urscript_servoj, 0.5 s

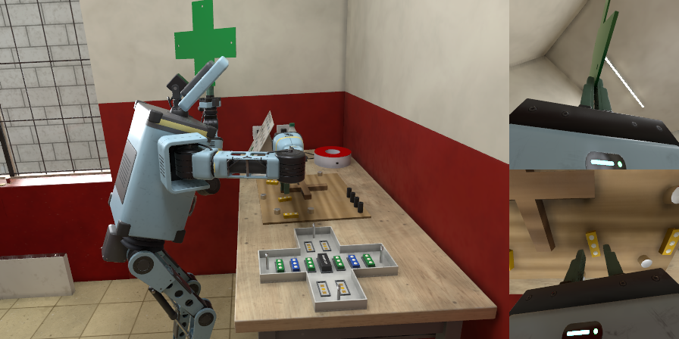R joints 110 40 -88 110 -92 91 80, 463 -167 61, 0 -1 -100, -19 -98 0, 34. L joints 53 -10 25 137 -58 24 132, 345 343 477, 7 3 100, -87 -49 8, 4. Torso joints 440. Base. Camera -249 -1416 635, 40 86 -32, 90 -43 -5
servoj([1.9276, 0.6994, -1.5357, 1.9138, -1.6021, 1.5930, 1.4043]) # right
rq_move(177) # right
servoj([0.9302, -0.1826, 0.4299, 2.3985, -1.0195, 0.4121, 2.3045]) # left
rq_move(246) # left
set_torso([0.440])
set_base([0.000, 0.000, 0.0000])

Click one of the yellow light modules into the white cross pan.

servoj([1.8827, 0.6979, -1.5584, 1.9131, -1.6515, 1.5561, 1.4150]) # right
servoj([0.9314, -0.1761, 0.4281, 2.3983, -1.0218, 0.4094, 2.3084]) # left
rq_move(254) # left
